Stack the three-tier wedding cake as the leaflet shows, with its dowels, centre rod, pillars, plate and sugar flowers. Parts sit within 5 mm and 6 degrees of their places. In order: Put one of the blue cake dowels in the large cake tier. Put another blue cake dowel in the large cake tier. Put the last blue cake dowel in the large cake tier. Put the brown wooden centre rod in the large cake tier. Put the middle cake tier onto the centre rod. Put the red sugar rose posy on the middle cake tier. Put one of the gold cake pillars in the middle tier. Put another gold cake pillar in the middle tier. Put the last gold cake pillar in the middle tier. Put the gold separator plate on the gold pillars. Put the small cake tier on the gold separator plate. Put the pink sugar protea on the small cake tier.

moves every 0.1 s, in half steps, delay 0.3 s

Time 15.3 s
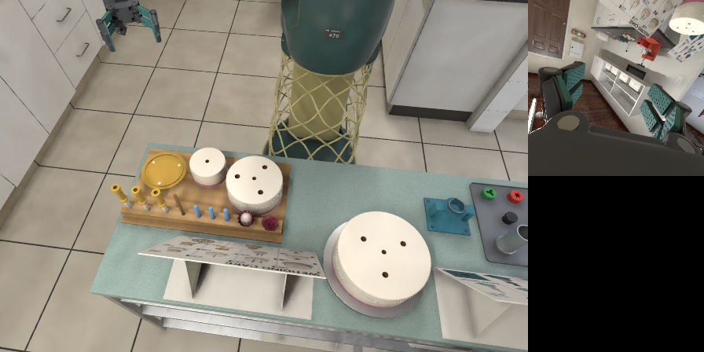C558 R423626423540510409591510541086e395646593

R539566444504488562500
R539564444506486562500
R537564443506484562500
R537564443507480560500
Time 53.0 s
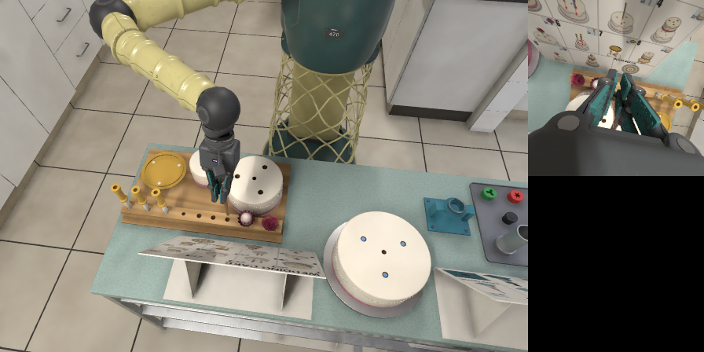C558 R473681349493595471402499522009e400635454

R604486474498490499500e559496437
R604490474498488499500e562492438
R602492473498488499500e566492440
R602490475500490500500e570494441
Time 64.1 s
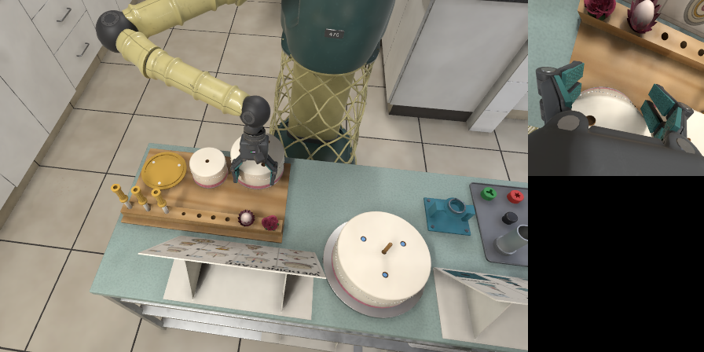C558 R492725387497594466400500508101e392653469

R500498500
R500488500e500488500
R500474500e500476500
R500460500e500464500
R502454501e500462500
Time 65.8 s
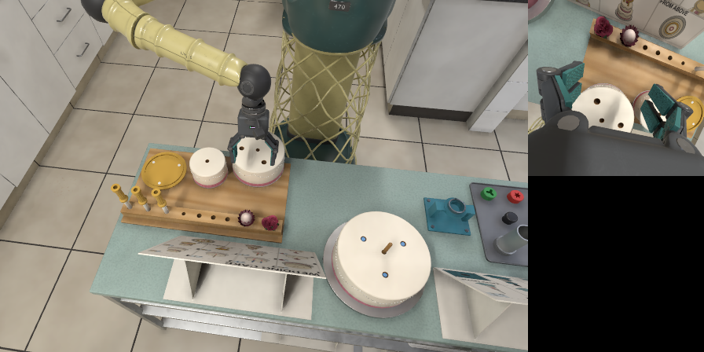C558 R492699388497594466400500508100e391628469

R500472500e503468499
R502486501e500480500
hold
R500498500
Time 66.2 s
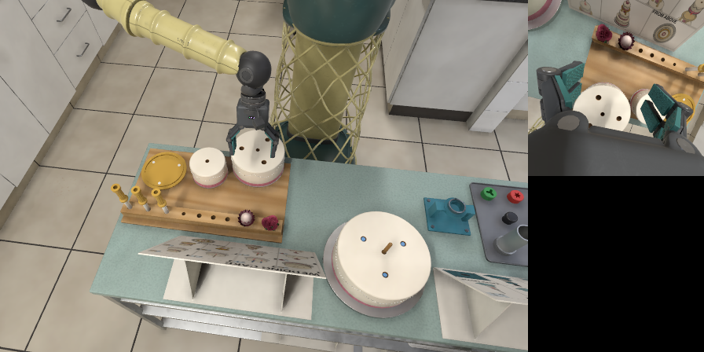C558 R492690388497594466400500508100e391619469

hold
hold
R503500503501500498512
R505504515498496482500
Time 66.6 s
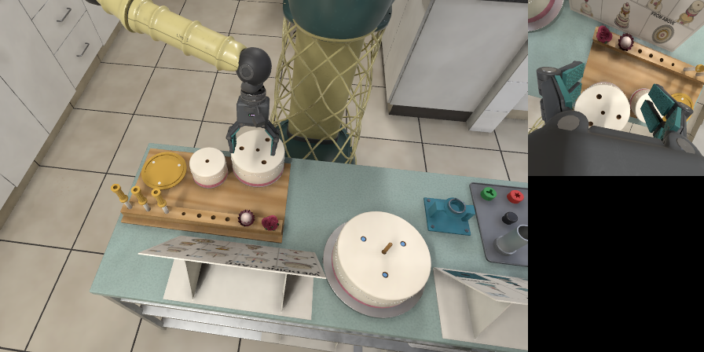C558 R492689388497594466400500508100e392616469

R508508529497492463500
R509510544492490448500
R510510551489490438500
R510510551486496435500
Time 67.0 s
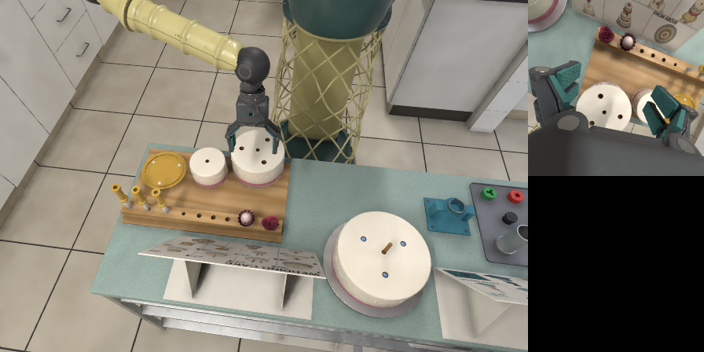C558 R493689390502594466400505507111e390616472

R510510551482502435500e472510635
R512510554479508436500e482510619
R510510551478512440500
R504506534483510459500
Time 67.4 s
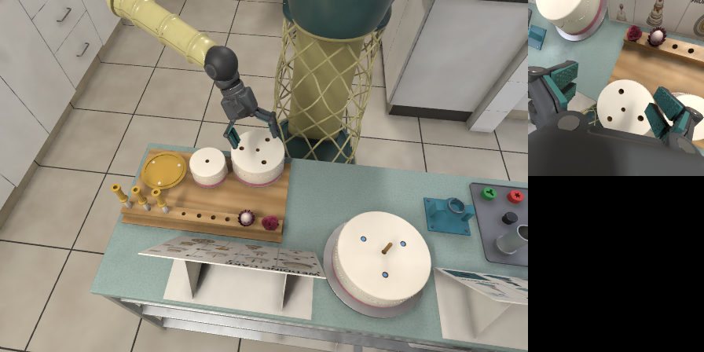C558 R494691398537585462408540500112e381618498

R502502516493506480500
R503502508495504490500
R503502508497504492500
R503502510497504492500
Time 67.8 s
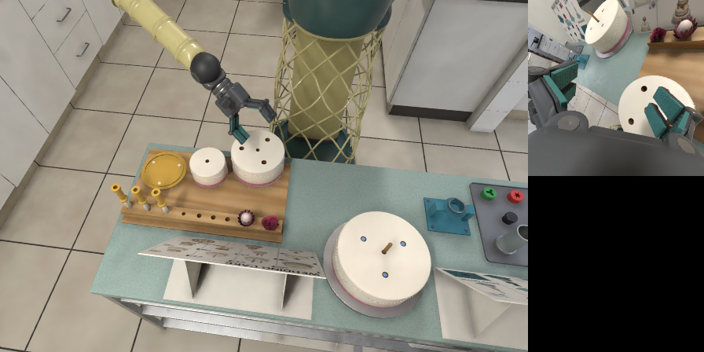C558 R496694409565556449434575496112e378619518

R503500510497504492500
R502502507497504492500
R504502506498504493500
R504500506497504492500
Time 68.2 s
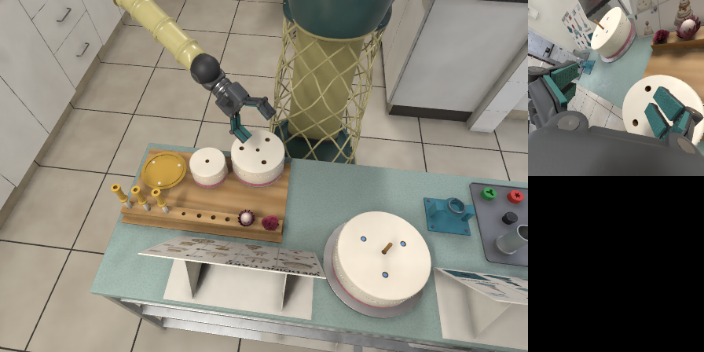C558 R496694411568548444440580496112e378620521

R501502509497504492500
R501502509497504492500
R503500508497504492500
R504500506497504492500
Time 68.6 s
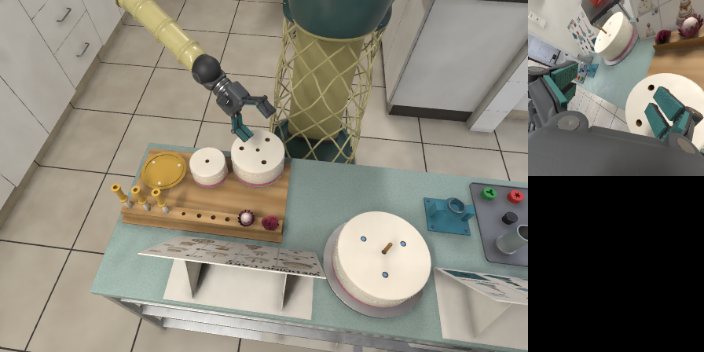C558 R497694412569543441445583496112e378622524

R502502507497504492500
R502502507497504492500
R504500506498502493500
R504500506498504495500
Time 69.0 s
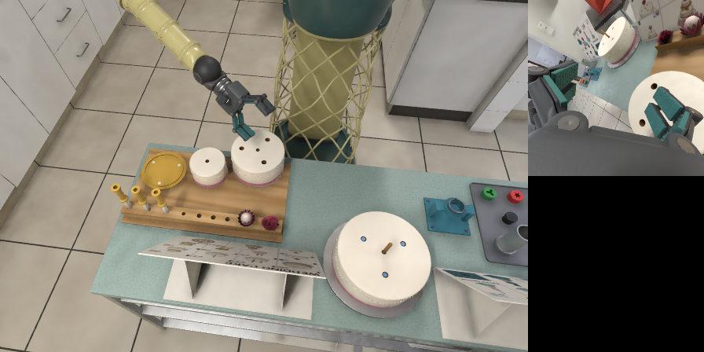C558 R497694414570538439449586495112e379626529

R500500504498504495500
R499502508498506495500
R500500506498506495500
R502502505498504495500
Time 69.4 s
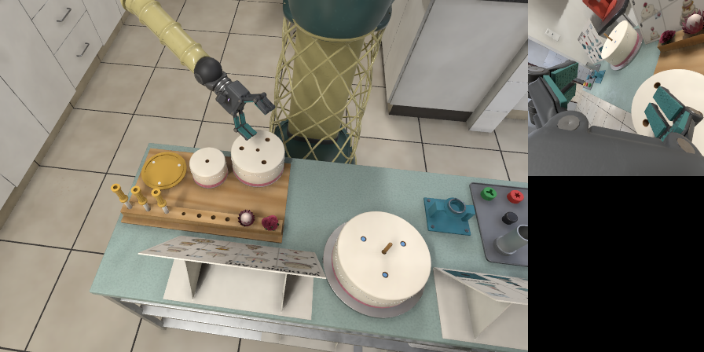C558 R497695415570533436454589495112e380630532

R502502505498504495500
R500500504496506494500
R500502506498506495500
R502502507498504495500e506516517
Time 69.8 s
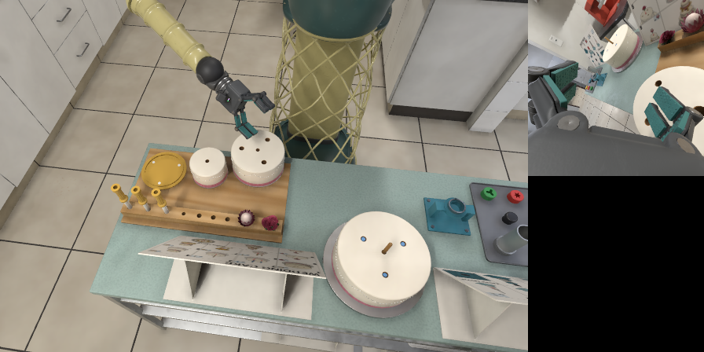C558 R497695417569529434457590495112e382636538

R502500505498504495500
R501500503498504495500e508516518
R502502507498504495500e508516518
R502502507498506495500e507514516
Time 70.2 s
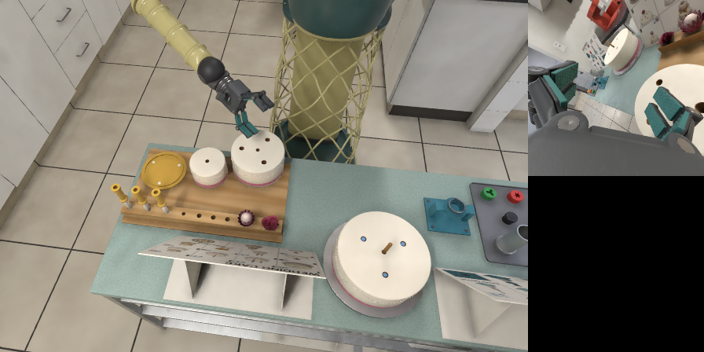C558 R497695418568525431461592495112e384641543

R502500505498506495500
R502500505498504495500
R502502505498504495500
R502502507496506494500
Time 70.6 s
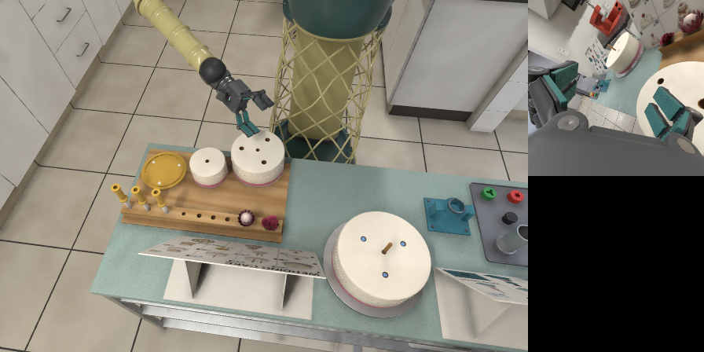C558 R497696419566521428464593495112e385644547

R504502519494516487500e510516523
R504506529493526480500e512518526
R504510534490534475500e515528523
R504512540491544473500e519538518
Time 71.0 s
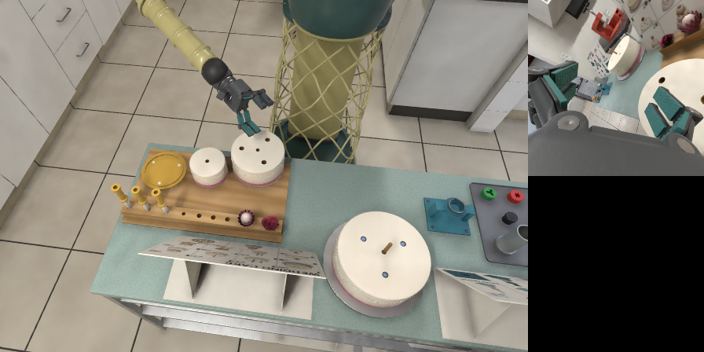C558 R498696420565518426467594494112e386646549

R503512548491554473500e525552514
R503514553496560477500e536570512
R503518553500562478500e546586509
R504528551504560484500e558598510
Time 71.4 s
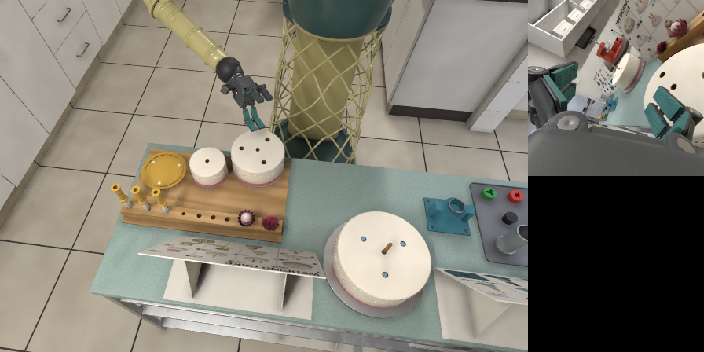C558 R498697427549504413482598494112e389651554

R504546545506554490500
R504574527505536493500
R503598508e550562515
R500608496500504500500e538546506
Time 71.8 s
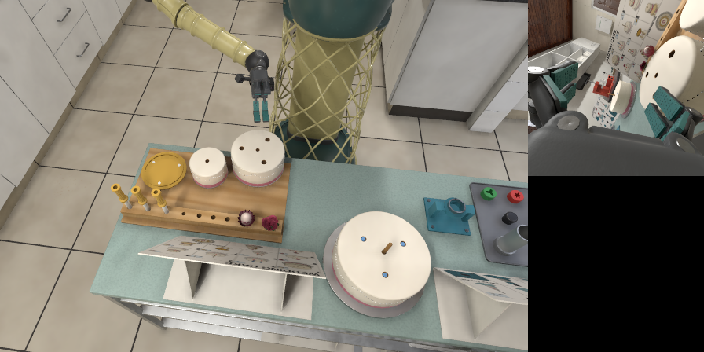C558 R498702439503498400497600498112e398667556

R500604496e532538500
R501586496e525530497
R503562499e519522496
R501534498
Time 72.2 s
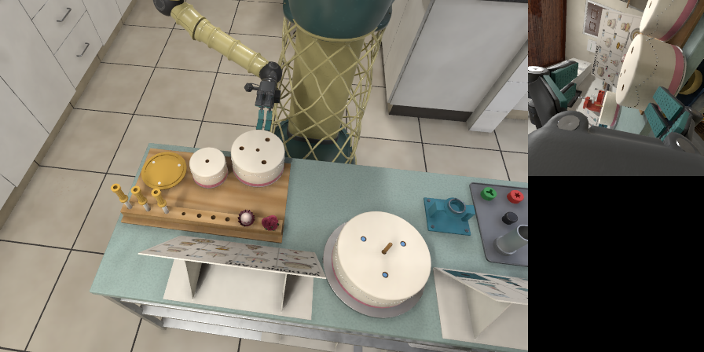C558 R498718442487500401500600500112e410682560

R500510500
hold
hold
R498500484
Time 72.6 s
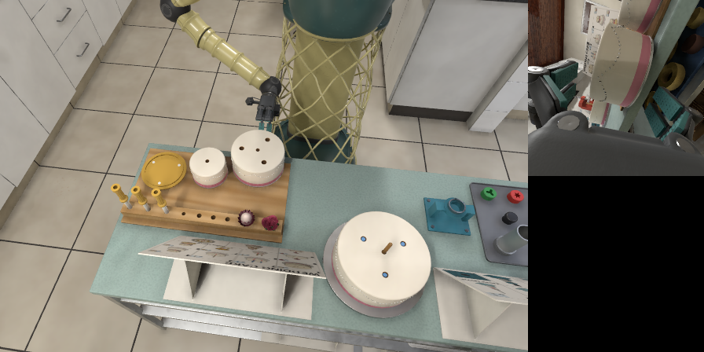C558 R498735442487499401500600499112e414687559

R493500467
R494500461e504510484
R495500462e505512487
R497500464e504510484
